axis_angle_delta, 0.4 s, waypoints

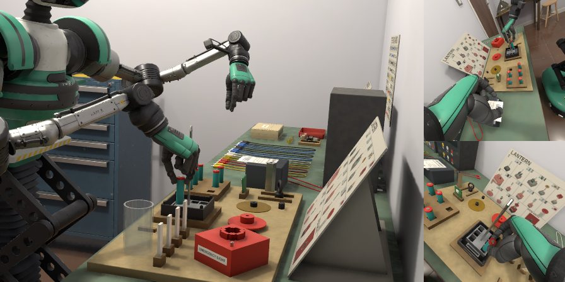R 459 -75 117, -6 20 -98, 97 25 -1, 5, tips 15 32 124, 16 60 125, 7 45 63, -10 43 56, -22 42 51. L 472 377 233, -15 -8 -99, -46 89 0, 15, tips 15 -26 124, 15 -67 125, 6 -44 75, -10 -40 66, -21 -39 60. Base. Camera 800 -1215 438, -23 95 -19, 97 24 4

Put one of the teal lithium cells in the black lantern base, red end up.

right position: 0.1 0.1 -0.1; rotation: 0.28 -0.89 -0.37 0.2; gripper: 0.0; thumb: 0.1 1.0 -0.3; index: 0.2 -1.0 -0.3; middle: 0.0 -0.1 0.1; ring: 0.0 -0.1 0.0; little: 0.1 0.0 0.0
left position: 0.0 0.0 0.0; gripper: 1.5; thumb: -0.1 0.0 0.0; index: 0.0 0.0 0.0; middle: 0.0 0.0 0.0; ring: 0.0 0.0 0.0; little: 0.0 0.0 -0.1
base: 0.0 0.0 0.0
